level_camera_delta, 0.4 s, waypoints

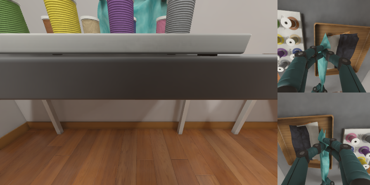R 78 -148 333, 0 99 13, 0 13 -99, 0, tips 0 -5 146, 12 5 147, -12 6 146. L -93 -150 334, 0 99 14, -1 -14 99, 0, tips 0 4 146, 12 -8 146, -12 -8 147. Base. Head 0 23. Camera 3, 0 39 92, 100 0 0

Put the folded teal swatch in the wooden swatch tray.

R500544537500500500500t500522488i500484492m500485493 L500544539500500500500t500478487i500516493m500516492 B500500500
